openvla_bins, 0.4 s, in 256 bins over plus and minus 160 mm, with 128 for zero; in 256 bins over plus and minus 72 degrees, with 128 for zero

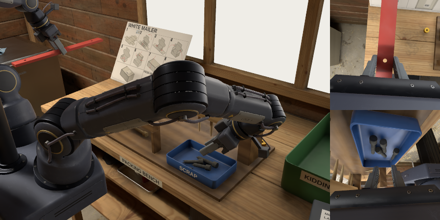R 123 110 938, -59 47 66, -48 45 -75, 28. L -421 -241 1293, 33 63 70, 72 31 -62, 36. Base. Camera 1492, -4 -87 -48

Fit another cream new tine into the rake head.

115 110 137 134 122 111 80 128 128 128 128 128 128 55 128 128 128
